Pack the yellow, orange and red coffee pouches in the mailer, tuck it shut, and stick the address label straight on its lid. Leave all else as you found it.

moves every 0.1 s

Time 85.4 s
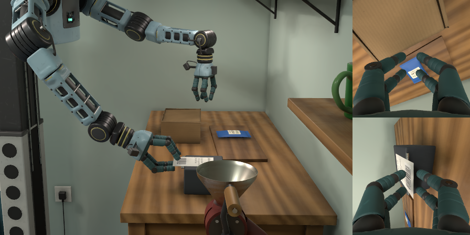C515 R497616564590543495458590502018t518483631i519517631m481517631r481483631e401532562 L526597691501600501553499585017t519517631i519483631m481483631r481517631e460533730

hold
Rt500505500m500495500
Rt500505500i500494500m500495500r500505500
Rt500505500i500494500m500495500r500505500
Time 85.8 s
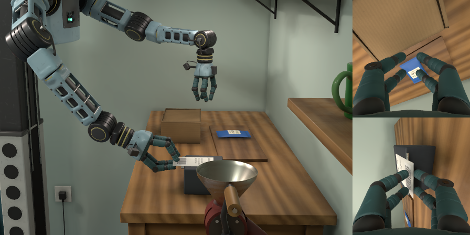C515 R497616564590543495458590502007t518489631i519511631m481512631r481488631e401532562 L526597691501600501553499585017t519517631i519483631m481483631r481517631e460533730

Rt500505500i500494500m500495500r500505500
Rt500505500i500495500m500495500r500505500
Rt500501500i500498500m500495500r500505500
Rt500504498i500493497m500495498r500505498
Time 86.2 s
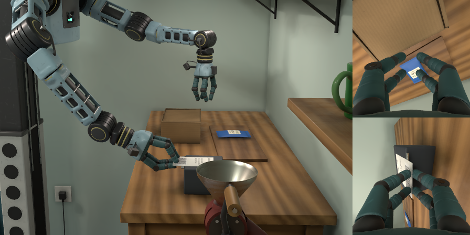C515 R497616564590543495458591502000t518493632i519508632m481508632r481492631e401532562 L526597691501600501553499585017t519517631i519483631m481483631r481517631e460533730

R500499502t500508495i500485492m500488493r500511494
Rt500513493i500479488m500481489r500518490
Rm500482490
R499497502i500482490m500484491
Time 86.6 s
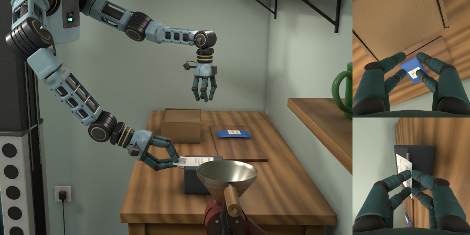C515 R497616564590542495458591502000t518494630i519505631m481506630r481494630e401532562 L526597691501600501553499585017t519517631i519483631m481483631r481517631e460533730

R499490502
R499481502
R499473502
R498466502
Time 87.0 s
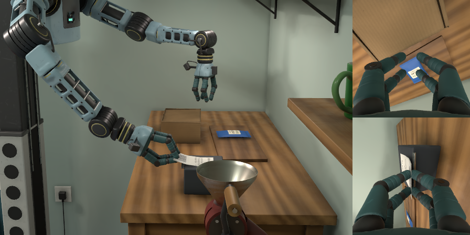C515 R497612564590543495457590502000t518494630i519505631m481505630r481494630e399529561 L527597691501600501553499585017t519517631i519483631m481483631r481517631e460533730

R494460502
R491457505
R489461518
R491469534
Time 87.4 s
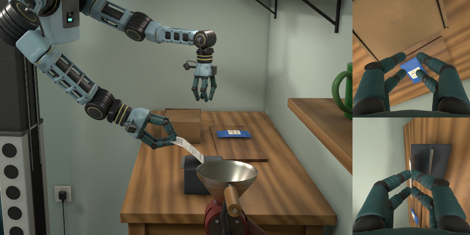C515 R495599566590543494457590502000t518494630i519505631m481505630r481494630e393520557 L526597691501600501553499585017t519517631i519483631m481483631r481517631e460533730

R494481550500499499500
R498491560
R500497566
R501500567e524519508
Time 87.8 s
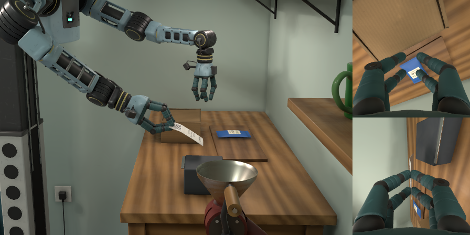C515 R494594583591542495458591502000t518494630i519505631m481505630r481494630e394520558 L526597691501600501553499585017t519517631i519483631m481483631r481517631e460533730

R500500568e526522510
R500499567e529523513
R500499568500500500500
R501499567
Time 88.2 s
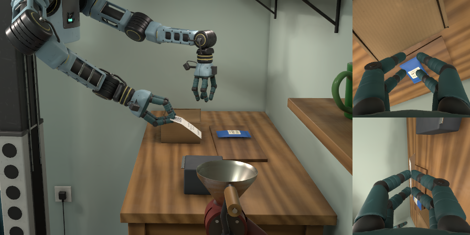C515 R495594605591542495458591502000t518494630i519505631m481505630r481494630e403528561 L526597691501600501553499585017t519517631i519483631m481483631r481517631e460533730

R500500567
R500500567
R500500568
R500500568
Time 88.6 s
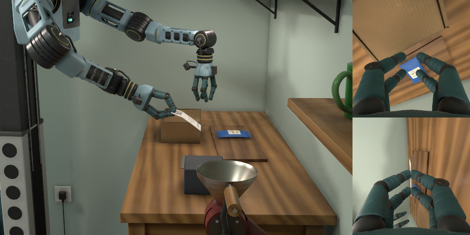C515 R495595627591542494458591502000t518494630i519505631m481505630r481494630e413538570 L526597691501600501553499585017t519517631i519483631m481483631r481517631e460533730

R500500568
R500499567
R500499567500500500500e528525549
R500499567e527522552
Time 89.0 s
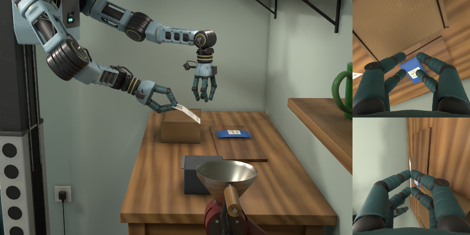C515 R496595650591542494458591502000t518494630i519505631m481505630r481494630e422548584 L526597691501600501553499585017t519517631i519483631m481483631r481517631e460533730

R500500567
R500499567
R500499566
R500499566
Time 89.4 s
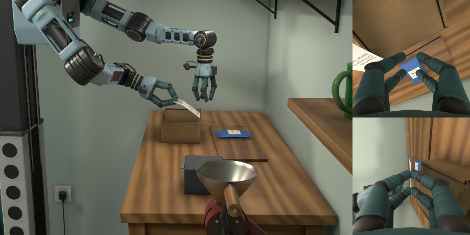C515 R497595672591542494458591502000t518494630i519505631m481505630r481494630e430555603 L526597691501600501553499585017t519517631i519483631m481483631r481517631e460533730

R500500566
R499500561500500500500
R499499543
Rt500511495m500485492r500517490
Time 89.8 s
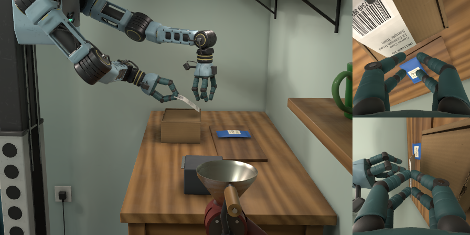C515 R497595692591542493458591502000t518494630i519505631m481505630r481494630e432557622 L526597691501600500553499585017t519517631i519483631m481483631r481517631e460533730

R499499506
hold
hold
hold
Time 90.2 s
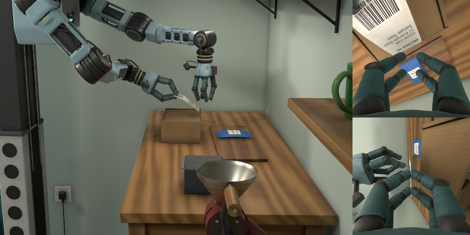C515 R497595693590542494458591502000t518494630i519505631m481505630r481494630e432557624 L526597691501600501553499585017t519517631i519483631m481483631r481517631e460533730

hold
hold
R499500499
hold
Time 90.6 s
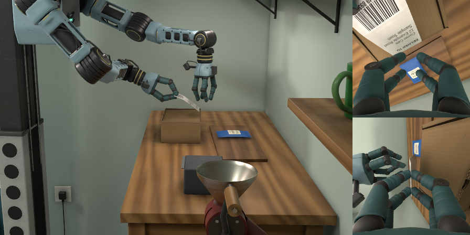C515 R498595694590542494458591502000t518494630i519505631m481505630r481494630e432557623 L526597691501600500553499585017t519517631i519483631m481483631r481517631e460533730

hold
hold
R499501500
R498506500
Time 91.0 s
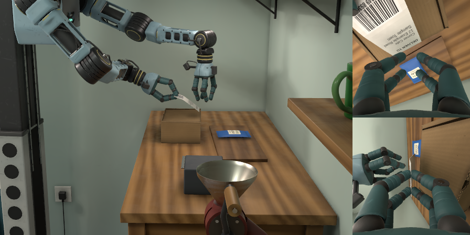C515 R498595693590542494458591502000t518494630i519505631m481505630r481494630e432557623 L526597691501600500553499585017t519517631i519483631m481483631r481517631e460533730

R496512500500501500500
R495516499
R494518499500501501500
R492517500500501503500
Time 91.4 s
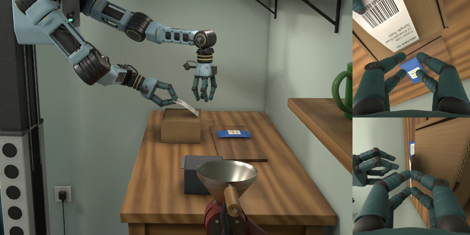C515 R496601693590543493457590502000t518494630i519505631m481505630r481494630e430559624 L526597691501600500553499585017t519517631i519483631m481483631r481517631e460533730

R490516500501500504500 L496500500
R488515501501500507500 L484507501
R489515500501500509500 L471515501
R491513501501500513500 L461522503
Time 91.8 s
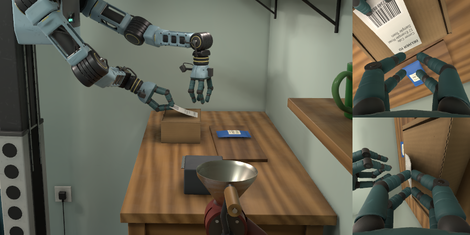C515 R493606693586550493450587503000t518494630i519505631m481505630r481494630e429560625 L521600691501600501553499585017t519517631i519483631m481483631r481517631e459537734

R494510500501500516500 L461525503
R498507500501500520500 L470527502
R501504499501500521500 L480528501
R502502499501500516500 L490524500
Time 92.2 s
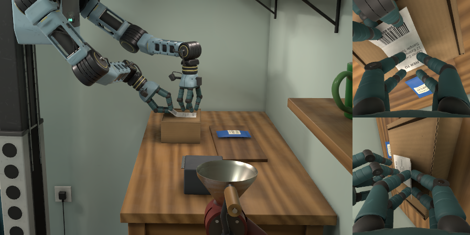C515 R492609694574567494433574505000t518494630i519505631m481505630r481494630e429559625 L512609692501600500553499585017t519517631i519483631m481483631r481517631e454546742

L495519500
hold
L498505500
hold
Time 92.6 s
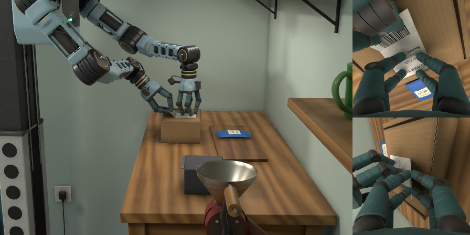C515 R492610693570571494429571505000t518494630i519505631m481505630r481494630e430559625 L512612692502600500553499585017t519517631i519483631m481483631r481517630e453547742

hold
Lm500500501
hold
R499498500t500506498i500491496m500492497r500509496 Lt500501501
R499497500t500499500i500499500m500499500r500499500
R498497500t500498500i500502500m500502500r500498500 Lr500500501
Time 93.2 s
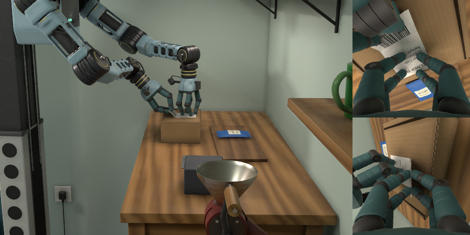C515 R492609693570571494429571505000t518493631i519506631m481506631r481493631e430559625 L512611692502600500553499585017t519517631i519483631m481483631r481517631e453547742

R496498500t500496500i500504500m500504500r500496500
R495498500t500493500i500509500m500507500r500493500 Lm500499501
R494498500i500509499m500508500r500493500 Lr500500501
R493498500i500507498m500506500r500495500
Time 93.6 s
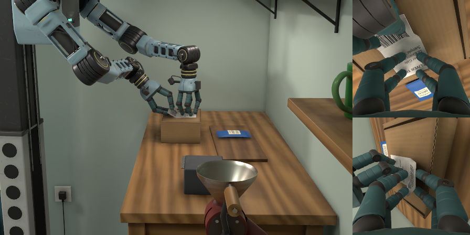C515 R492609694571571495430571505013t518486631i519516632m481513631r481486631e430559624 L512611692501600500553499585017t519517631i519483631m481483631r481517631e453547742

R493498500m500503500
R492498500 Lt499501500
R492498500i500501498 Lm500499501r500502502
R492498500i500500498
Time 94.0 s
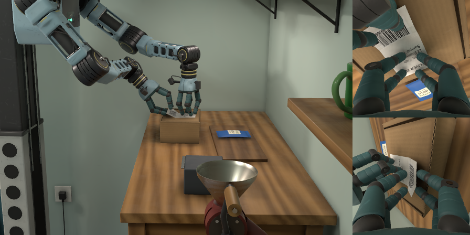C515 R490609694571571495430571505016t518486631i519518631m481515631r481485631e430559624 L512611692502600500553499585018t518517631i519483631m481483631r481515631e453547742

Ri500499499
R498500499i500498500 Lr500503501
R498500499i500498501 Lt501500500
R497500499i500498501 Lm500498501r500504501
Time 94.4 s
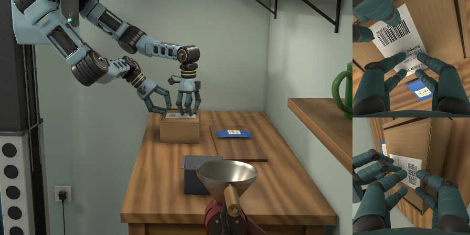C515 R489608694570571494429571505015t518486631i519516630m481515631r481485631e429560624 L512611692502600500553499585018t518517631i519483631m481484631r481516631e453547741

R497500499
R497500500
R497499500
R496499500 Lm500497501r500504502
